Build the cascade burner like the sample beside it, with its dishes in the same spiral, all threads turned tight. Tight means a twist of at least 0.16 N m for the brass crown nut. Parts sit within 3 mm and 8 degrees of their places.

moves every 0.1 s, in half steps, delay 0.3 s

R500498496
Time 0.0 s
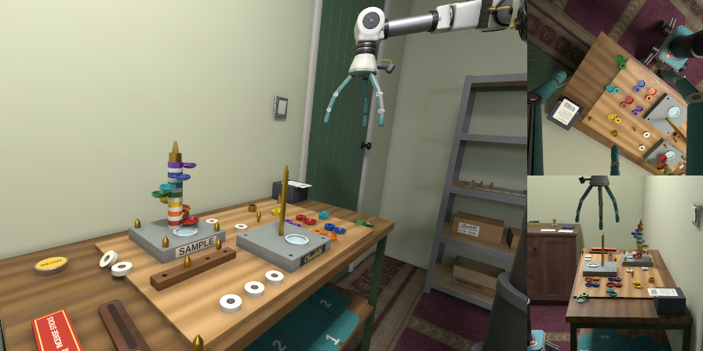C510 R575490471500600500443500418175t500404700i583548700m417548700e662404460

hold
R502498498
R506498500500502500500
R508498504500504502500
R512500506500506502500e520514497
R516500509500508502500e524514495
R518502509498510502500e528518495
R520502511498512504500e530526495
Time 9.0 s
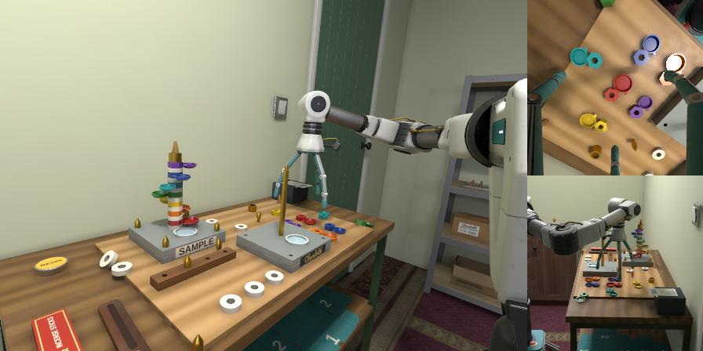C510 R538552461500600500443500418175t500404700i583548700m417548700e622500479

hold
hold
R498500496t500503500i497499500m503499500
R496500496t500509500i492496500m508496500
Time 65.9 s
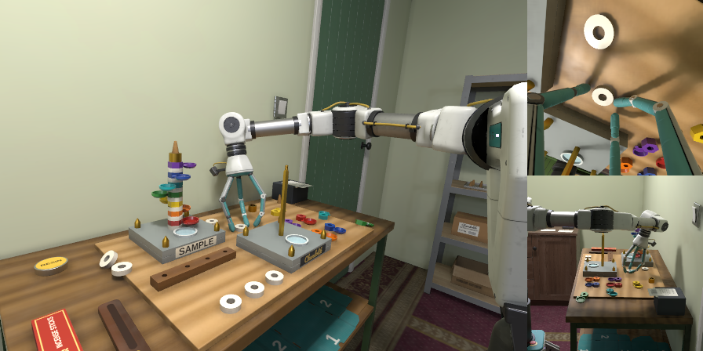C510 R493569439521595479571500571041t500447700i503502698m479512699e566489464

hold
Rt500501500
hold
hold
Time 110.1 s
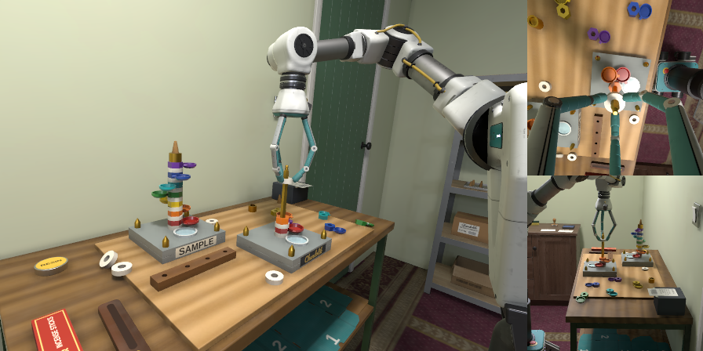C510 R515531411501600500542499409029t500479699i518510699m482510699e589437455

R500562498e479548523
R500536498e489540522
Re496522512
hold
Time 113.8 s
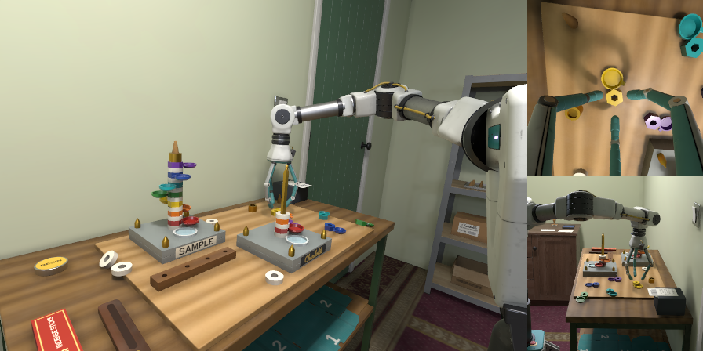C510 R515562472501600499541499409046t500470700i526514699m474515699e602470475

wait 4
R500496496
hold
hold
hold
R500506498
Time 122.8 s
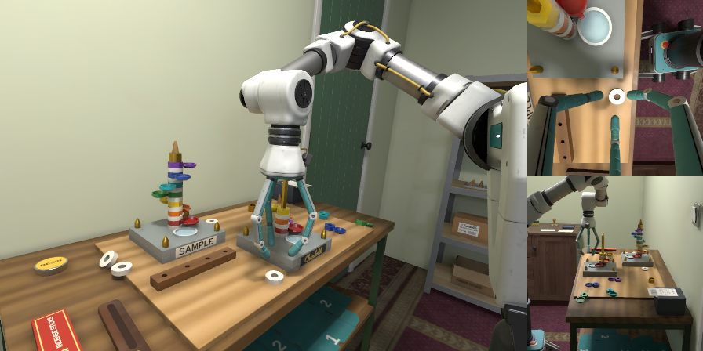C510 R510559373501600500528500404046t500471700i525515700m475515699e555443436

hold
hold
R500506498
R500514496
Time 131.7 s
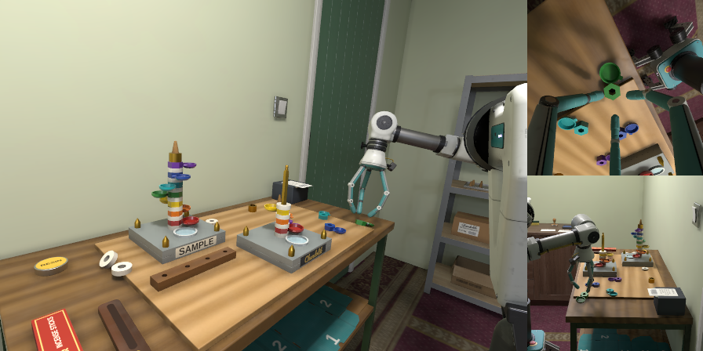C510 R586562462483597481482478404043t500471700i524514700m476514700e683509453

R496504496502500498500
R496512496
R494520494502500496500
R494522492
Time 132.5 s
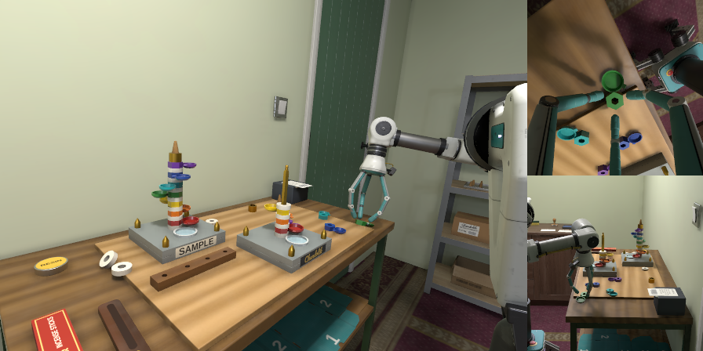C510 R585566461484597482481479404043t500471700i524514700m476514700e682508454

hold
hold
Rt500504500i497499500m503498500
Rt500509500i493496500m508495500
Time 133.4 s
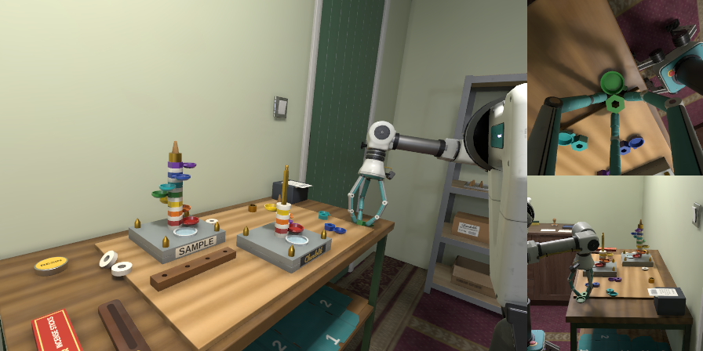C510 R585568461484597482481479404033t500477699i520512699m480511699e683508454

R500482498502498500500
R496464494502492500500e494502506
R479434483502472500500
R459412471504450498500i486493496
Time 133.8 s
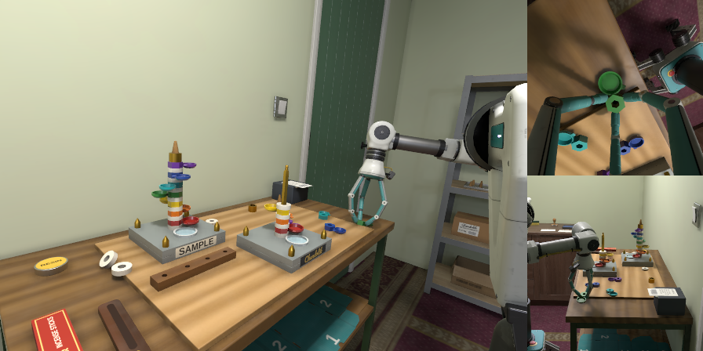C510 R585568461484597482481479404027t500480699i518510699m483510699e682508454

R441402460504432496500
R434408454506420496500
R432418452506416498500
R432428450506414498500
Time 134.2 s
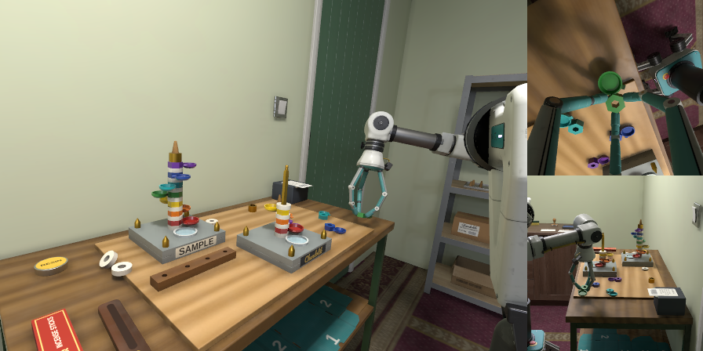C510 R581557458488598481501481402027t500480699i518510699m483510699e674500462

R434436450506416500500e403412537
R436440452506416502500e407418527
R440444454506416504500e411420515
R442446452506414504500e412432511
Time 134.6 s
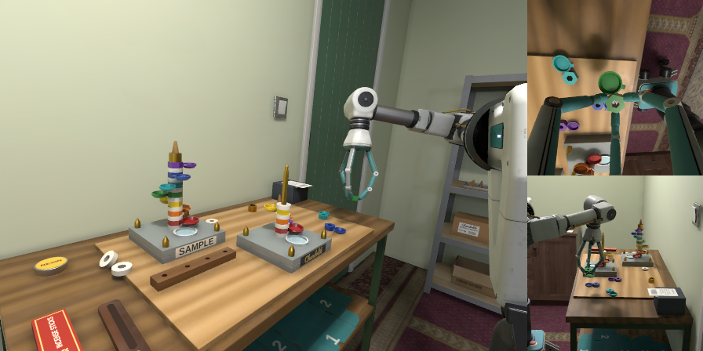C510 R570543450500598482549484414027t500480699i518510699m483510699e655482472

R442448452506414504500
R442450452506414504500
R440452454506416506500
R440452452504416506500e422454493
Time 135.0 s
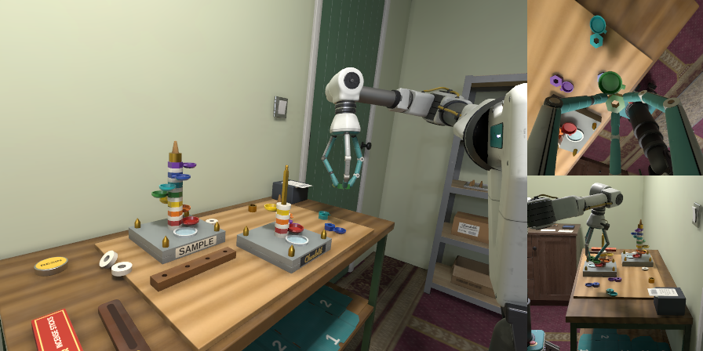C510 R559533442507599488586488450027t500480699i518510699m483510699e637468474

R440454452504416506500t500509498i485494495m512491495e428458492
R438454450502416508500e428462488
R436454448502414508500e430468488
R432456446502414508500e426472485
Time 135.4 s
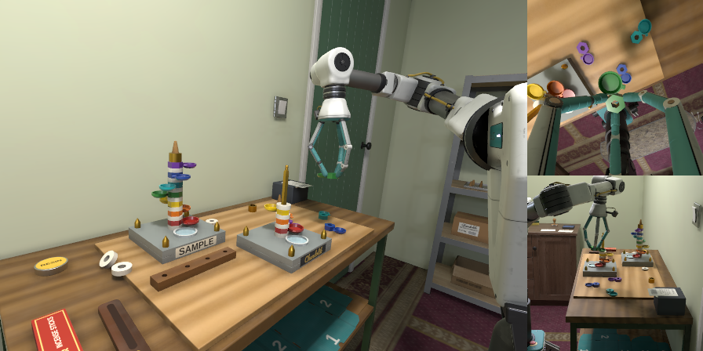C510 R548525435508600495600492500027t500480699i518510699m483510699e622459473

R426458441500414508500e419476481
R418462439500416508500e417480479
R412472433498420508500e409486475
R410484433498426506500i487493495m513492495e409492475
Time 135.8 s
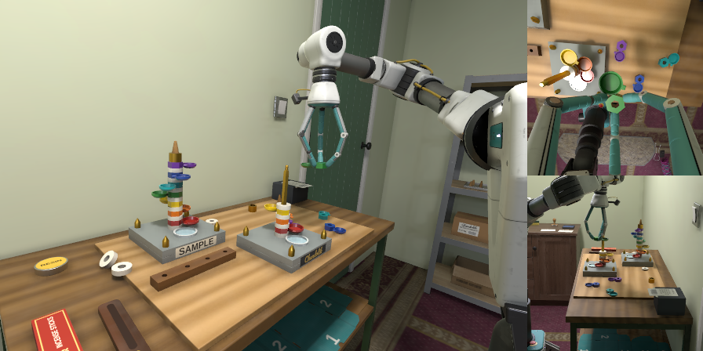C510 R537517426505600500586496550027t500479699i517511699m483509699e607452470

R426496441498444504500
R447504458498464504500
R473506477498482504500
hold
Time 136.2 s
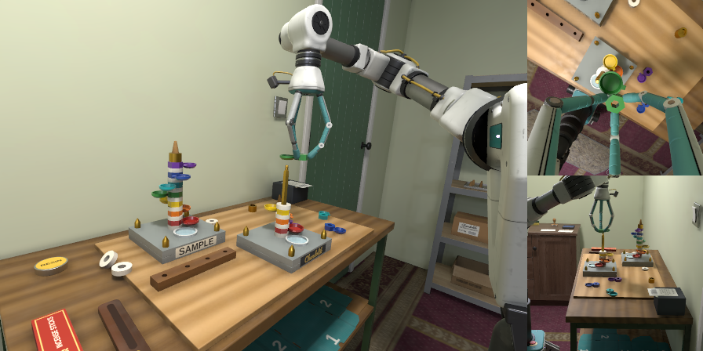C510 R521513415502600500553499585027t500479699i517510699m483509699e590450464

hold
hold
hold
hold
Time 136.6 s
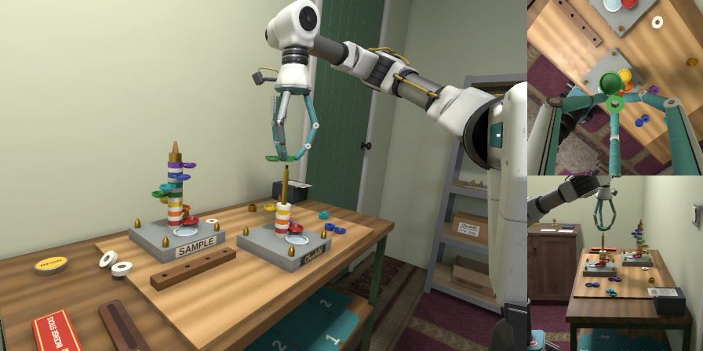C510 R516514411500600499543501590027t500479699i517510699m483509699e587451463

R502504498500502500500
R502510498
R502520498i487493496m514493495
R502528496502502500500
R502534496
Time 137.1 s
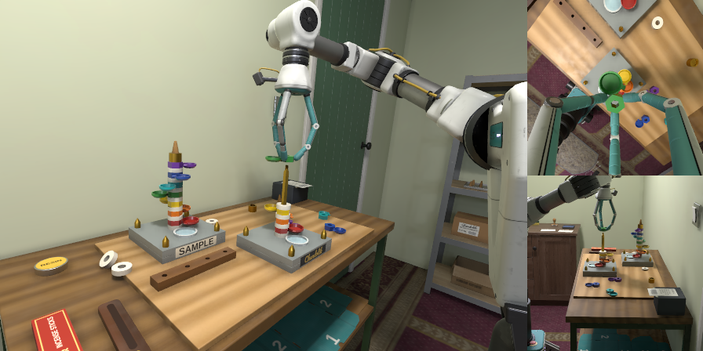C510 R516514411500600499543501590027t500479699i517510699m483509699e587451464

R500540496
R500550498500500500500
R500562498e498528512
R500578498e498532514
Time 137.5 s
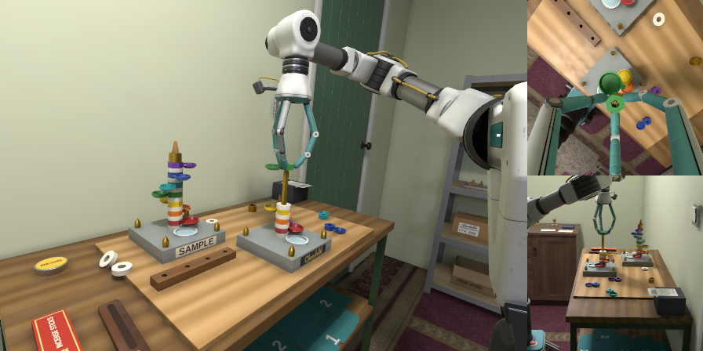C510 R516520411500600500544500590027t500479699i518510699m484510699e587453465

R500586496m512492495e496534514
R500574496
R502552496
R502526498
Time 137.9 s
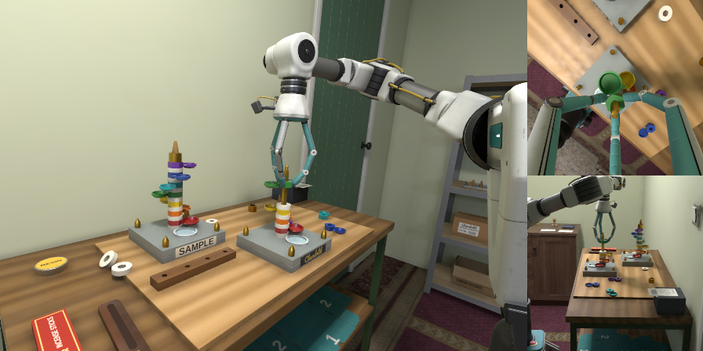C510 R516533411500600500544500590027t500479699i518510699m484510699e585458466

hold
hold
hold
Rt500510497i485495495m512492496
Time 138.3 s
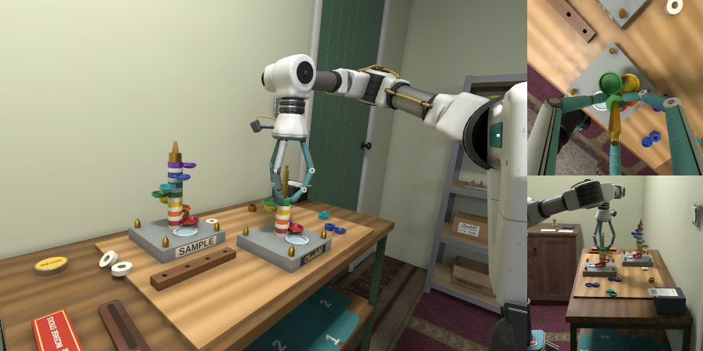C510 R516540411500600499544500590027t500479699i518510699m484510698e585461467

hold
Rt500505499i493497498m506496498
R500498498t500500501i500499500m501500500
R500496498t500499500i501500500m499500500
Rt500499500i501501500m499501500
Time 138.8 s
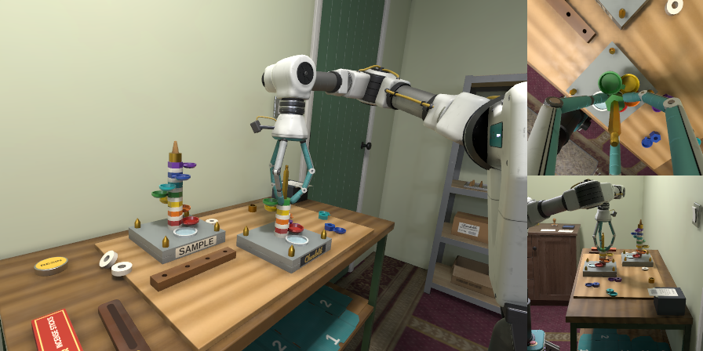C510 R516540411500600499544500590027t500479699i518510699m483510699e585461467

R500486496t500498499i502501500m498501500
R500472496t500497500i502502500m498501500
R500444496500498500500t500494500i505503500m494503500
R500412496500496500500m494503500
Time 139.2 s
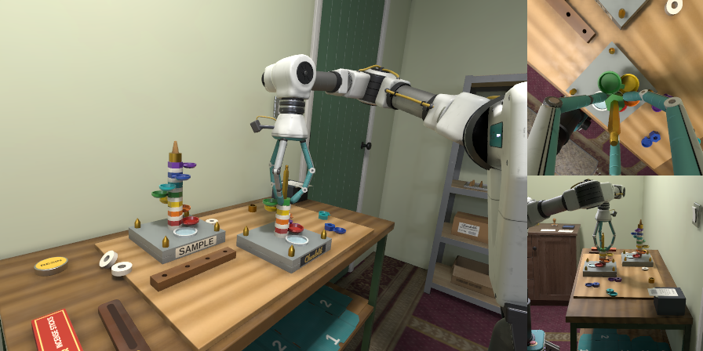C510 R516540411500600499544500590032t500477699i520511699m482511699e585461467

R500390498500492500500i504502500e514458486
R502388496500490500500e511456482
R492400502500488500500i501501500
R476418511500488500500
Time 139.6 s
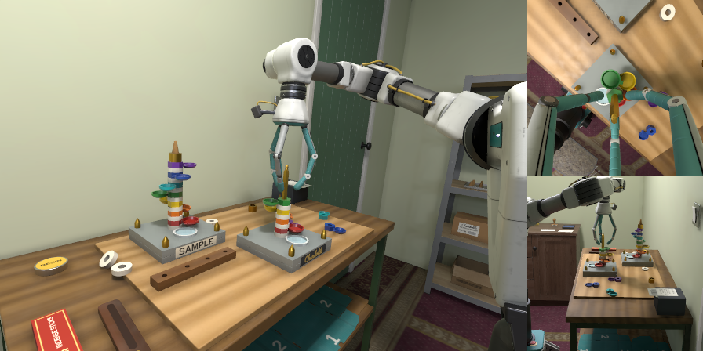C510 R516527411500600499542501591044t500471699i525514699m476514699e586456466

R447444530500486500500
R418478547502482500500
R400514559502478500500e446520486
R396548560502474500500e440534488
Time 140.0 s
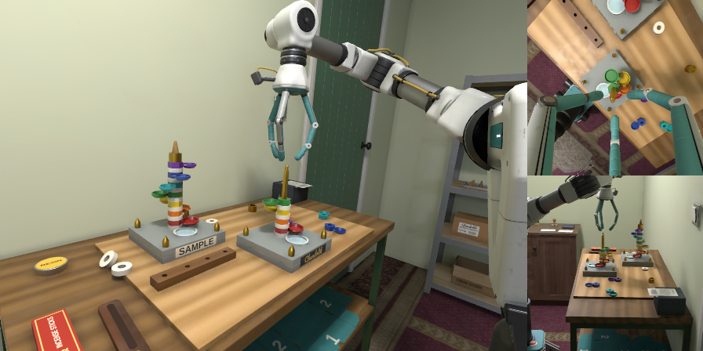C510 R512511414500600499535501594045t500471699i526514699m475514699e585451463

R404574557502474500500e442544492
R412592553502474502500
R418602547502474502500
R424610545502474502500
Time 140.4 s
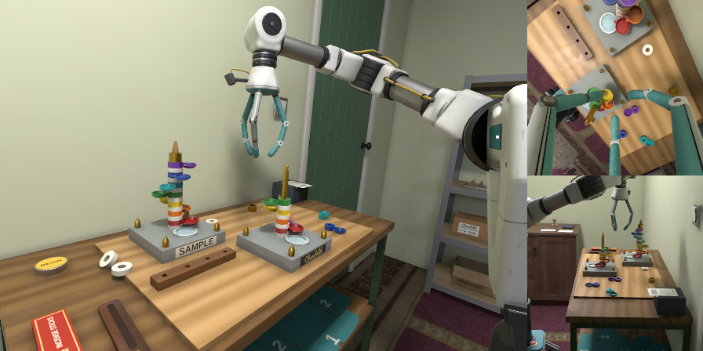C510 R494518424501600499521500598045t500471699i526514699m475514699e574456460

R426614544502474502500
R431616540502476502500
R437614536502480502500
R441612534500482502500
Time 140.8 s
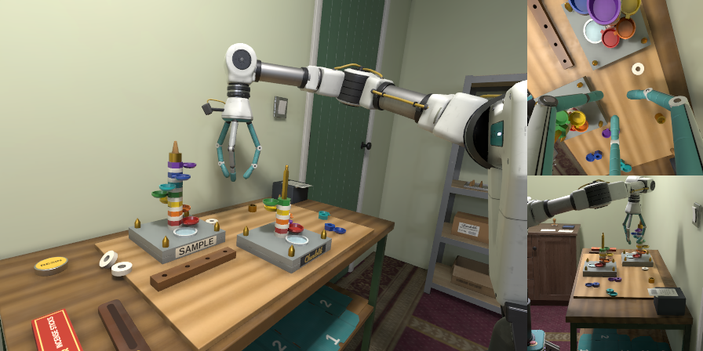C510 R480537433501600500505500600045t500471699i526515699m475514699e565467458

R451596528500486502500
R465572521502490502500
R480542511
R490518502
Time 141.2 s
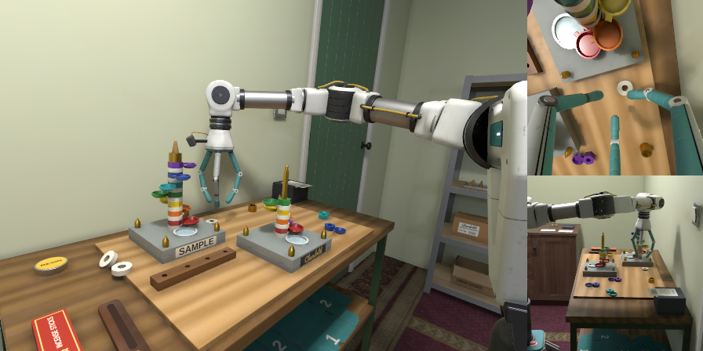C510 R469557439501600499493501600045t500471699i526515699m475514699e556479455

R496504498
hold
hold
hold
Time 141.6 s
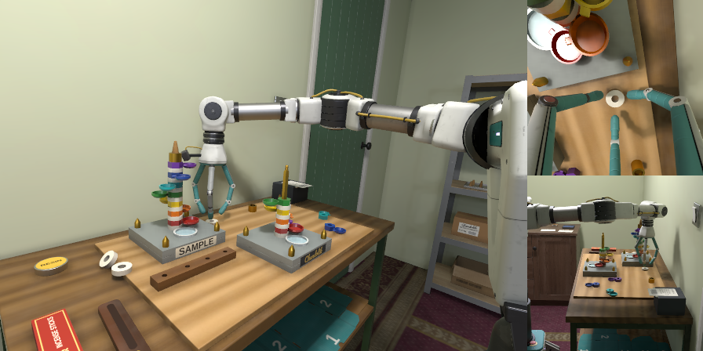C510 R466563441500600500491500600045t500471699i526515699m475514699e554482454

R504504498
R504512498
R504520498
R502524498498500500500
R502522498
R502520498e496506500
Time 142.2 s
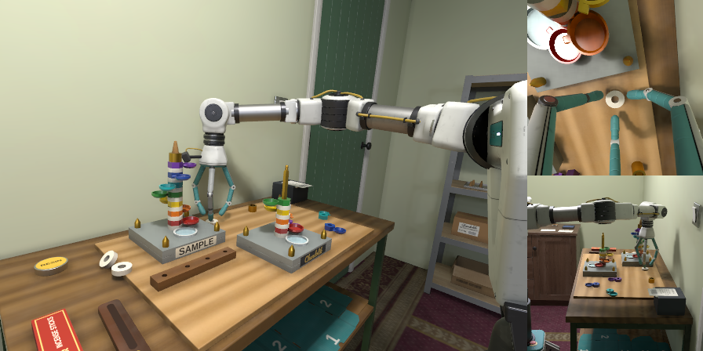C510 R466565441500600500491500600045t500471699i526515699m475514699e554483454

Re498502500
hold
hold
R500498498
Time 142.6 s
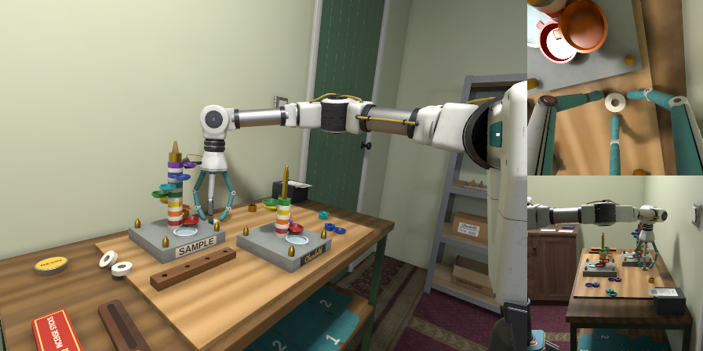C510 R466569441500600499491501600045t500471699i526515699m475514699e554484455

hold
Rt500502500i498499500m502499500
Rt500508500i493496500m506496500
Rt500512500i490495500m510495500
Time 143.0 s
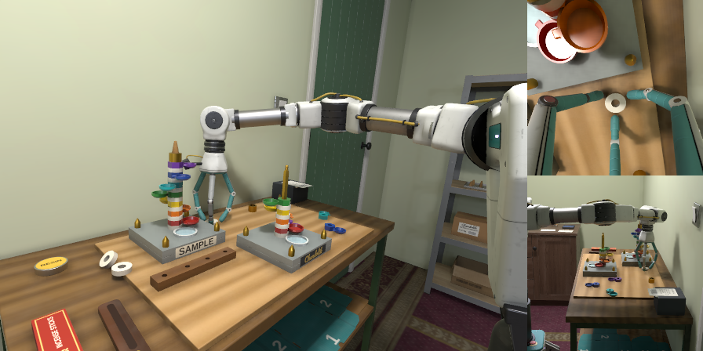C510 R466569441500600499491501600045t500471699i526515699m475514699e554484455

Rt500506500i495497500m505498500
Rt500503499i495497499m505498499
Rt500506497i490494496m510494496
R502496498t500509496i486492495m513492495
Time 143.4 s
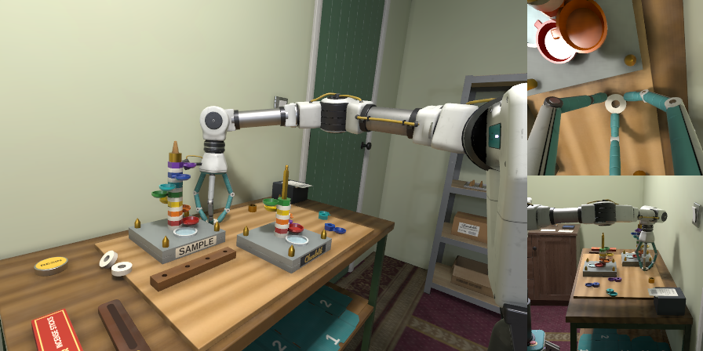C510 R466569441500600499491501600031t500479700i520512700m481512700e554484455

R502482498t500509497i487493495
R504460496502502500500
R516426487502506500500
R535398475500510500500i488494496
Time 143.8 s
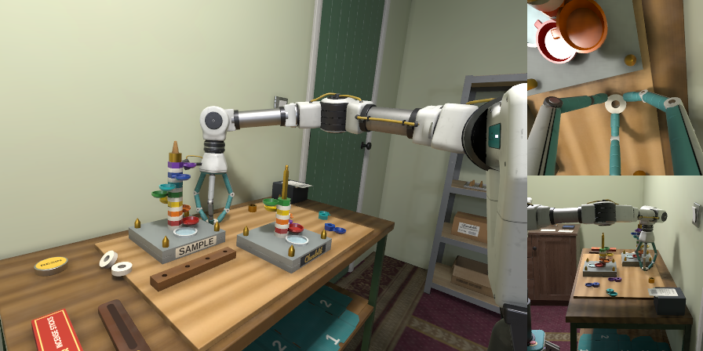C510 R466568441500600499491501600029t500480698i519510699m481511699e554484455

R553380464500514500500
R570378456500516500500
R578384449500518500500
R582386445500520498500
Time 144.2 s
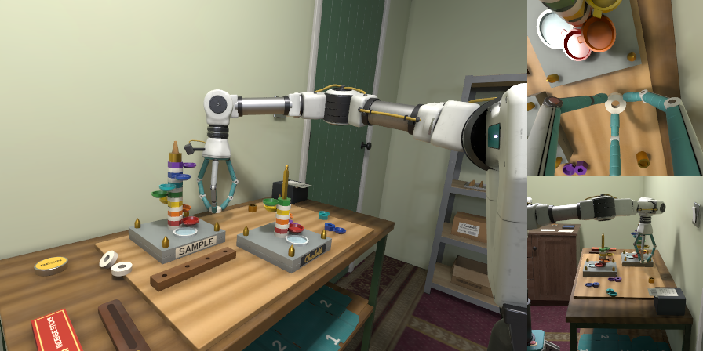C510 R471553438500600500496500600029t500480698i519510699m481511699e559475457

R588392443500522498500e558438514
R590394441500522498500e560436510
R596400437500522498500
R600410435500520498500
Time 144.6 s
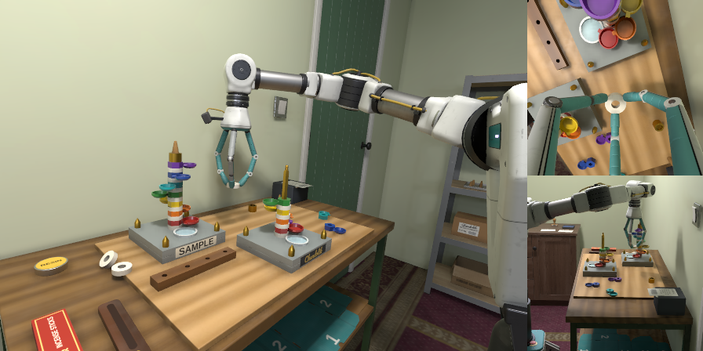C510 R485532430499600500508500600029t500480698i519510699m481511699e570464461

R602430433500518498500
R602450433498514498500
R584476445498510498500
R557496460t500508498i487495496m512492495e530494509
